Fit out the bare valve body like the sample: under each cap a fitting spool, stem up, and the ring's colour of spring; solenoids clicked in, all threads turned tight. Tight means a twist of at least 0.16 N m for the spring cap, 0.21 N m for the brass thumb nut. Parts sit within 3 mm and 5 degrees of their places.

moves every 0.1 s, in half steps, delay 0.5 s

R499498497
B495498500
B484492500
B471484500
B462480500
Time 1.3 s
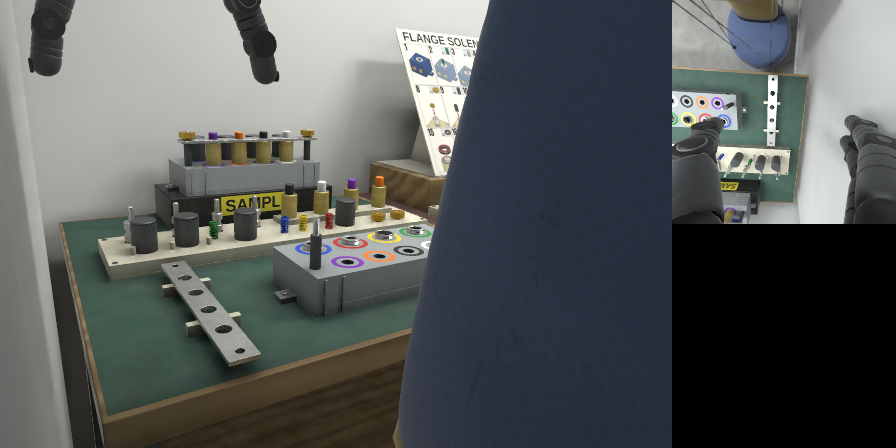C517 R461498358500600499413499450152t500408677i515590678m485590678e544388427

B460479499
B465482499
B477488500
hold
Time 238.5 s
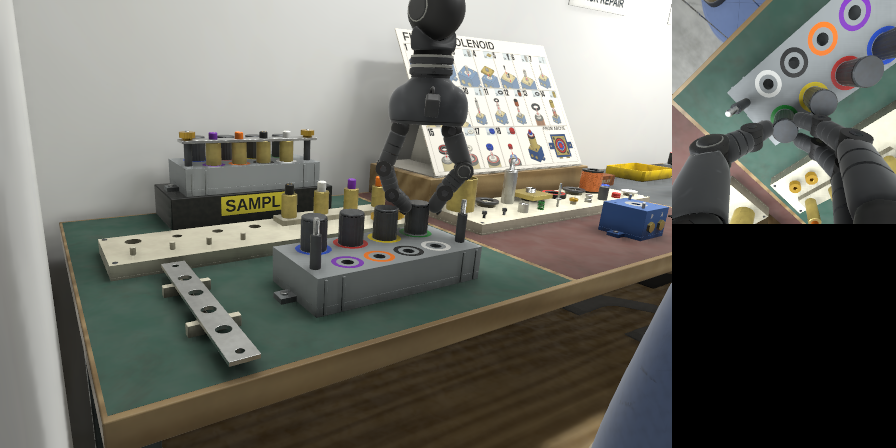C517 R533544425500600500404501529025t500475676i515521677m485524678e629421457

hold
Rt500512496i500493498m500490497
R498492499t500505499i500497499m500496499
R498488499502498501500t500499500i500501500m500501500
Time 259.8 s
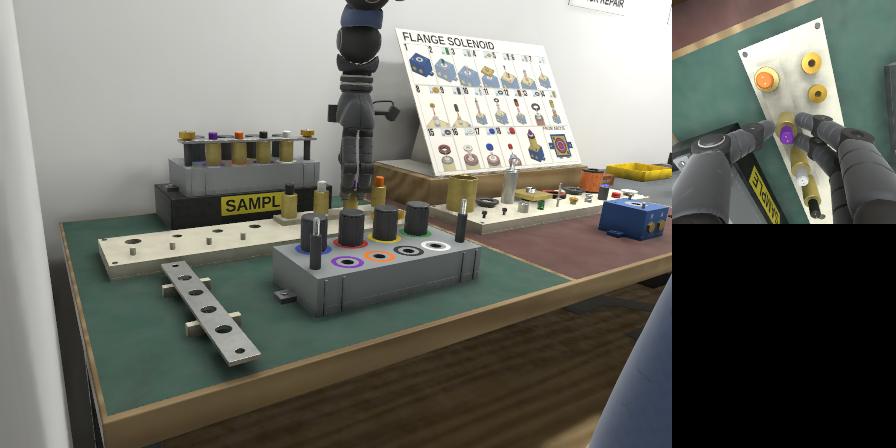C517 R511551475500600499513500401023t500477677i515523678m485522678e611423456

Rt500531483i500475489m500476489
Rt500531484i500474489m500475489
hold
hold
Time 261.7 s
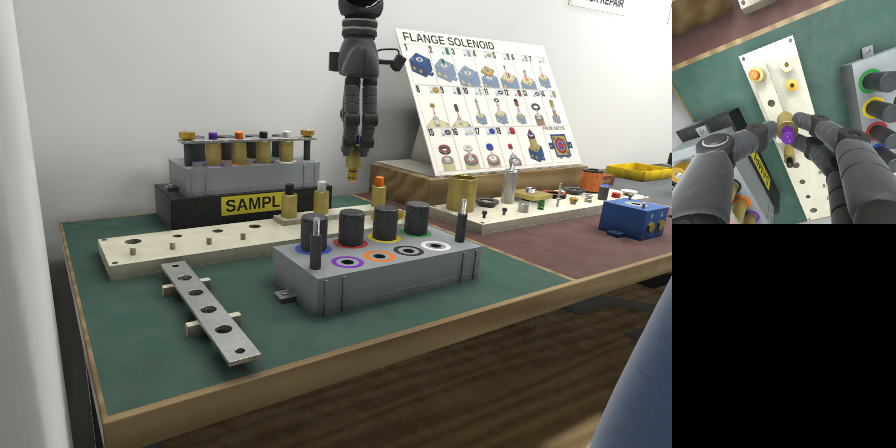C517 R510528463500600500513500401014t500482676i515520678m485517677e614411450

R494496373496500500500e468496492
R494498373e462498491
R493500377e455502491
R492504384e452502489
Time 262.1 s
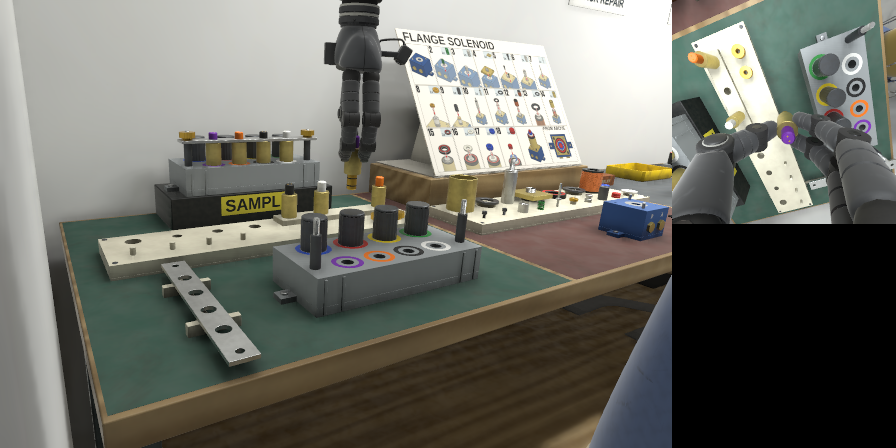C517 R508527436500600499512499401014t500482676i515520678m485517677e612407448

R494518407496500500500e455512495
R496538442e465528507
R498548474e475536514
R498540490e484532514
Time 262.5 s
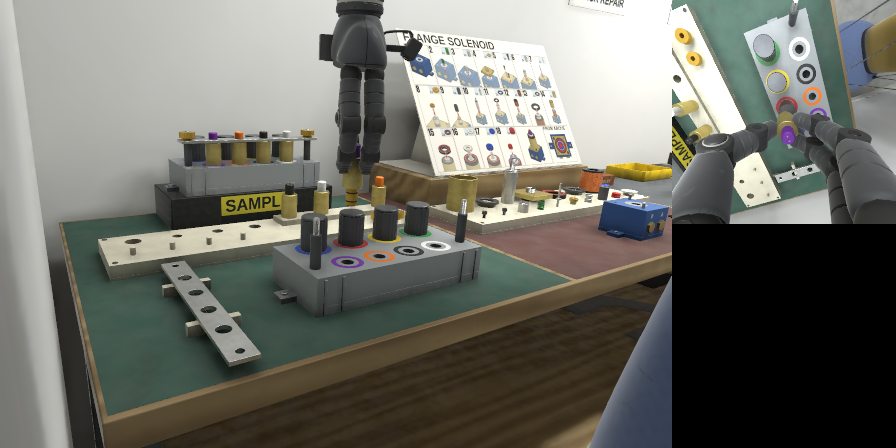C517 R506527409500600498512498401014t500482676i515520678m485517677e604405445

R500522496e493520510
R500506496
hold
Rt500530485i500473488m500476490
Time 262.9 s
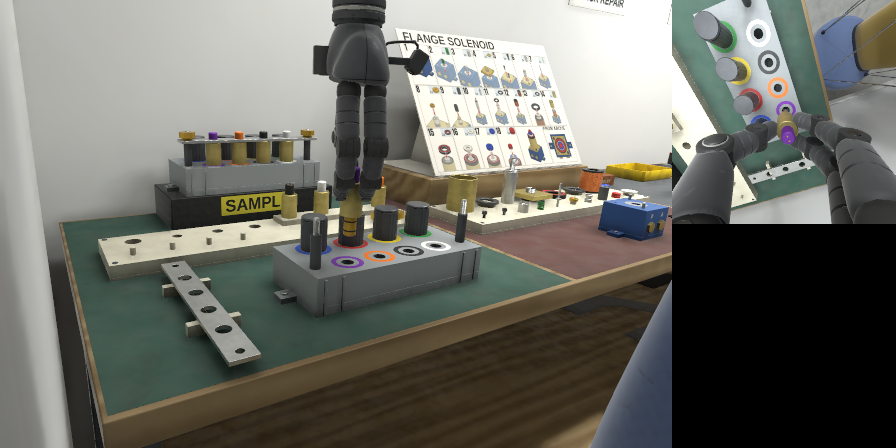C517 R505533392500600497512497401014t500482676i515520678m485517677e594406444

hold
hold
R498500499
R498504499499500497500
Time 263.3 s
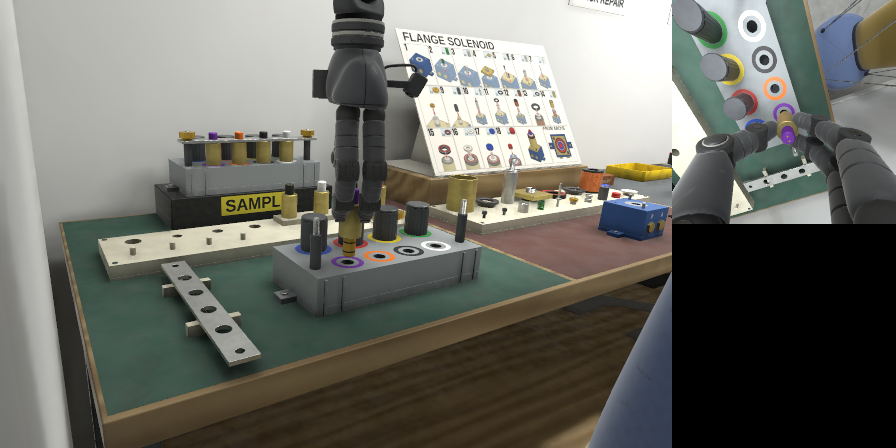C517 R505537392500600496512496401014t500482676i515520678m485517677e591410445

R498508499
R496508498
R499506497
R500506496
R500504496
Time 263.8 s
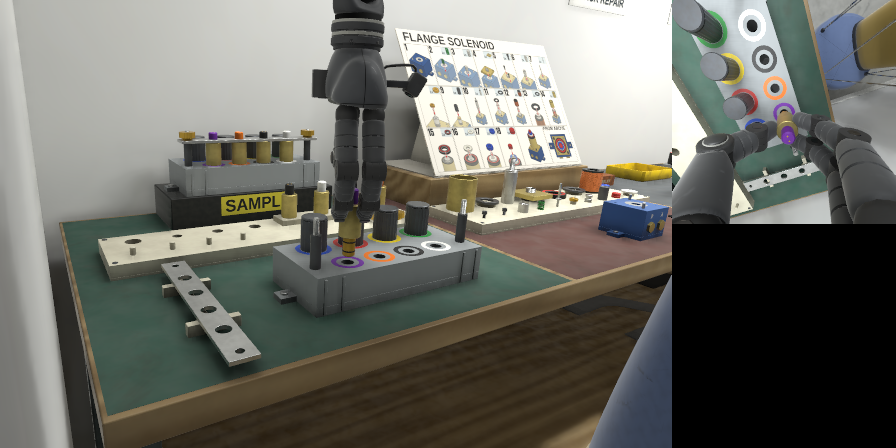C517 R505538392500600496512496401014t500482676i515520678m485517678e591410446

R499500497
hold
hold
R499506497
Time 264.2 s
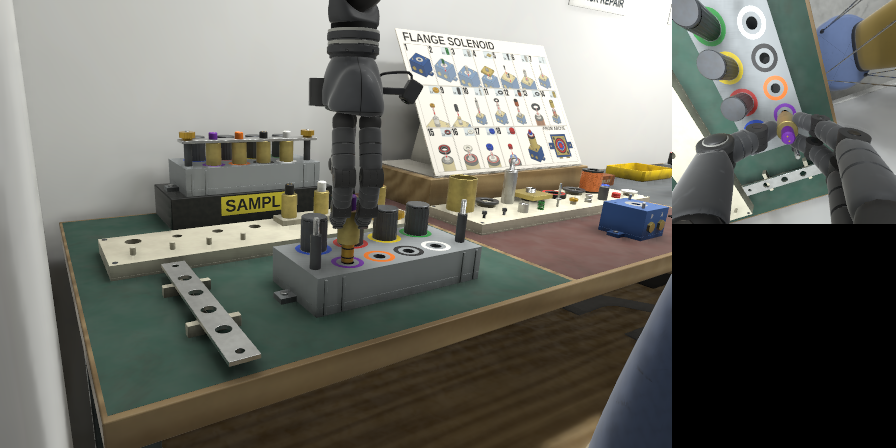C517 R504540392502600496512496401014t500482676i515520678m485517678e590412446

R499514497
R499518497
R501520498
R501520498
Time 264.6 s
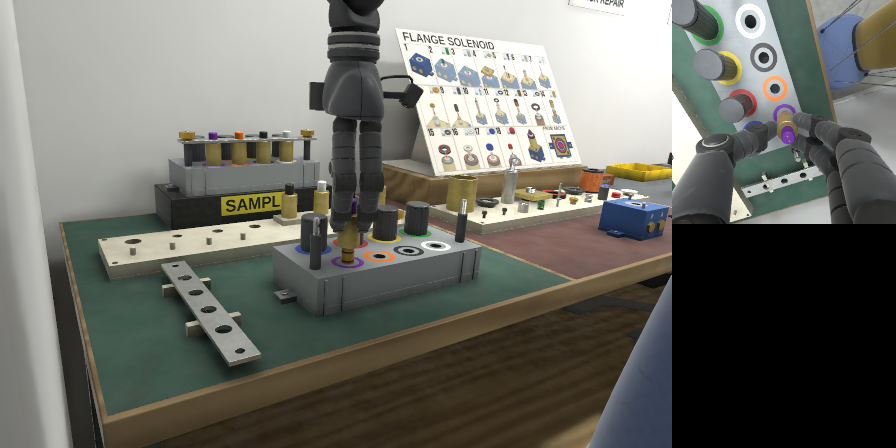C517 R504541392501600496512496401014t500482676i515520678m485517678e589413446

R499516497
R499516497
R499520497
R499520497t500530484i500475489m500476489e497512505
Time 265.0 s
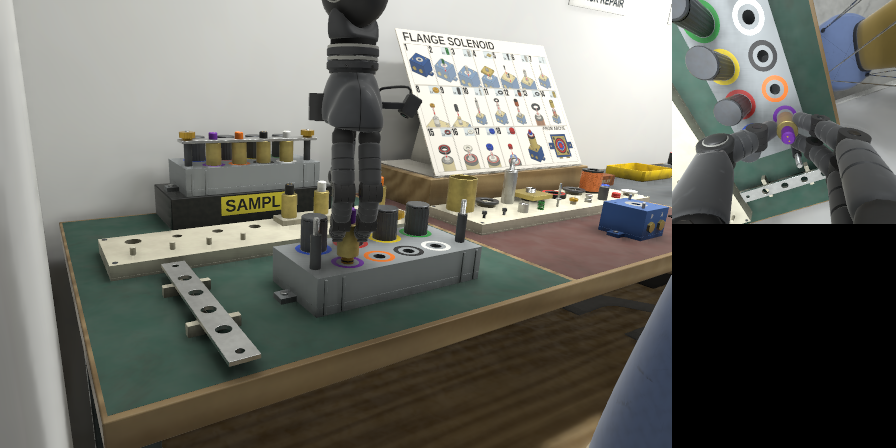C517 R504545392502600496512496401014t500482676i515520678m485517678e588415447

Re497514505
R499512497
R500506496
R500502496
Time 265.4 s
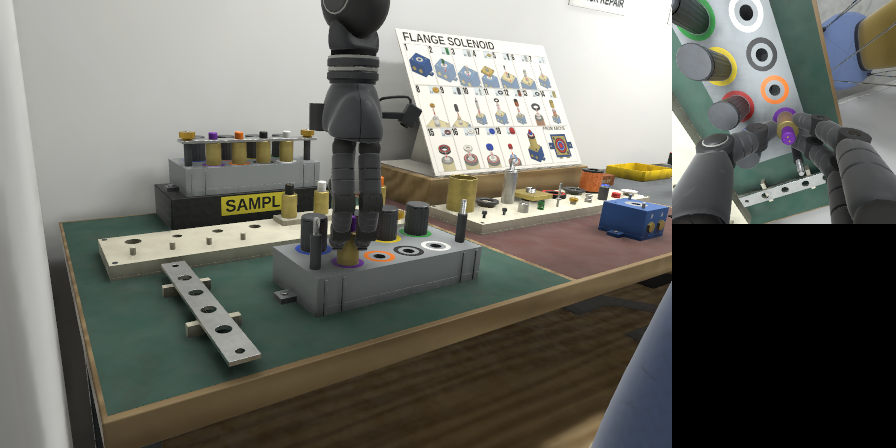C517 R504547392501600496512496401014t500482675i515520677m485517677e587417448

R500500496
R500498496
hold
hold
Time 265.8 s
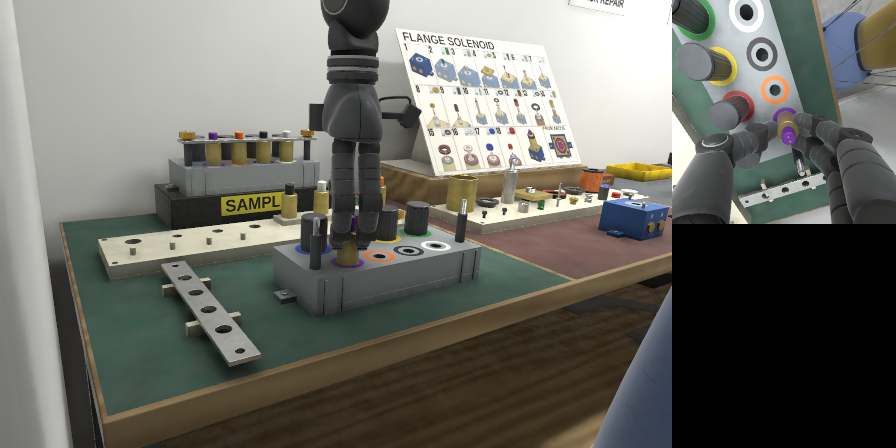C517 R504547392501600496512495401014t500482675i515521677m485517677e587417448

hold
hold
R500496496
R500494496
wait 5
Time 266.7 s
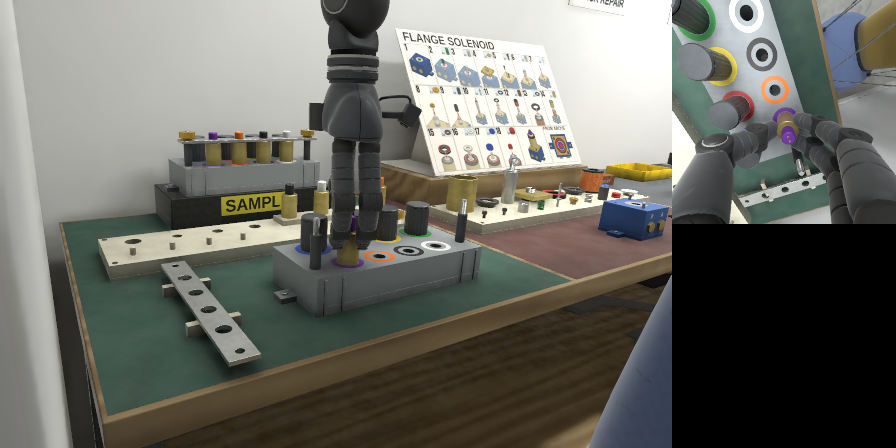C517 R504547392501600496512496401014t500482675i515520677m485517677e587417448

R499496497
hold
hold
hold
R499498497
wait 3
Rt500522490i500482493m500483493
R499496497t500506498i500494499m500495499
R500494496t500499500i500501500m500501500
Rt500498500i500502500m500502500
Rt500497499i500503499m500503499
Rt500497499i500504499m500504499
Ri500503500
Ri500501500
Rt500498501m500503501
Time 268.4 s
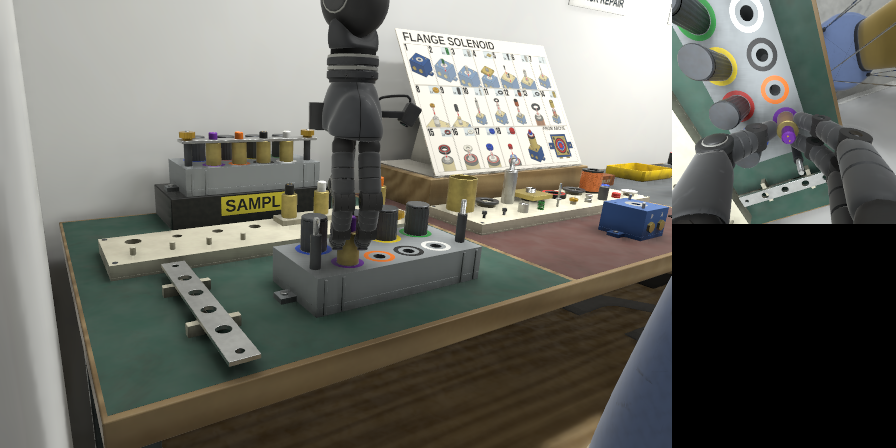C517 R504546392501600496512496401017t500480676i515521678m485518678e587417448

Rt500497501i500500501m500503501
R499492497m500503501
R499470497t500497501
R500452500500498500500
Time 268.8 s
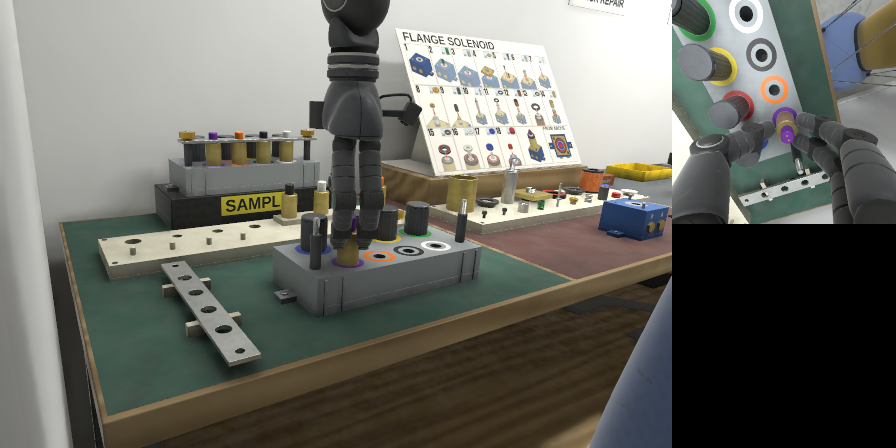C517 R504546392501600496512496401024t500477675i515525677m485522677e588417448

R503446508
R503450524500494500500
R511466562500484500500e552482504
R519486595500474500500e562490511
R521494612500466500500e563496512
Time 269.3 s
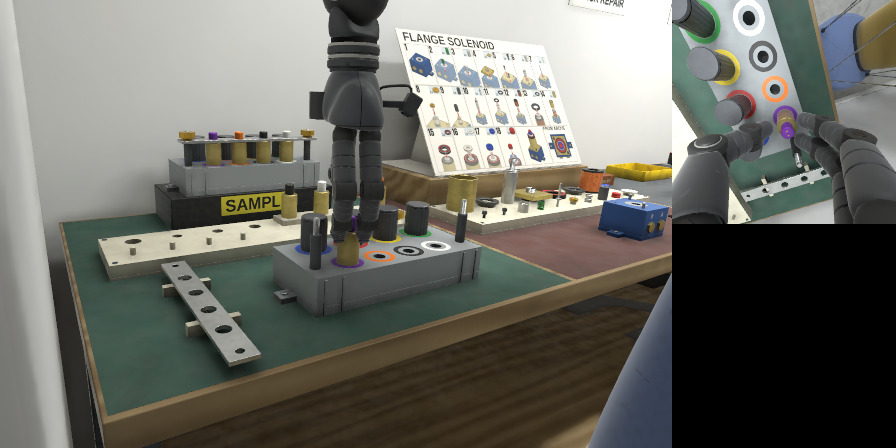C517 R504542392501600496513496401030t500473676i515526678m485525678e589415447

R522496615502460501500
R521498617504458502500
R523498617504458502500
R523500617504458500500e538496504
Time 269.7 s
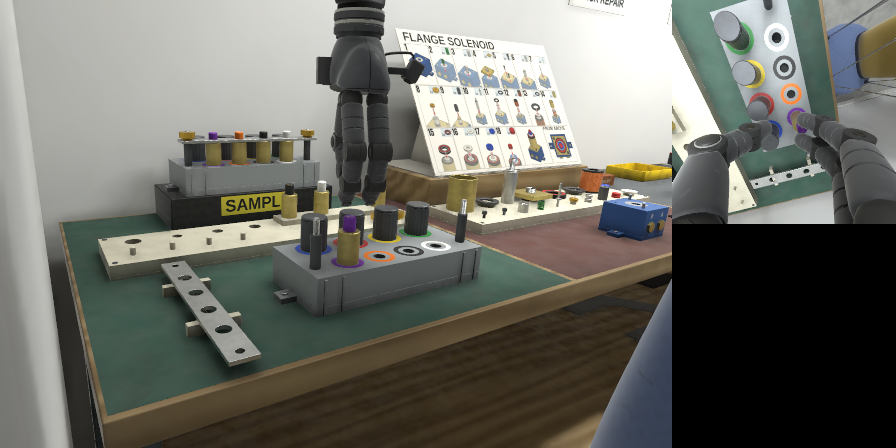C517 R507533402501600496522495402030t500473676i515526678m485526678e597409447

R522500615504458500500e531494500
R521498617504458502500e529500504
R524500620504458502500e525504504
R522504619504458502500e516504504
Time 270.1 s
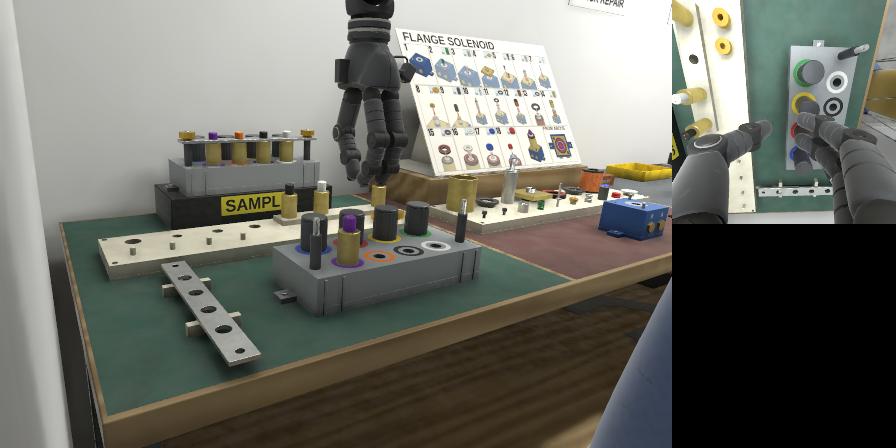C517 R512533429501600496550496414030t500473676i515526678m485526678e611409449

R521510612504460502500e516528517
R516520596504466502500e515546528
R514532573504474502500
R508532538504484502500
